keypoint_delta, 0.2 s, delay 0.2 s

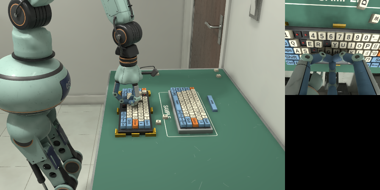R -48 502 973, 1 100 0, -43 0 -90, 0, tips 0 -8 132, 7 4 133, -6 3 133. Base. Camera 540, 0 43 90, 100 0 0

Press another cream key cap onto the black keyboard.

R505499504497499500498499499t500501497i495498495m505498495 B500500500
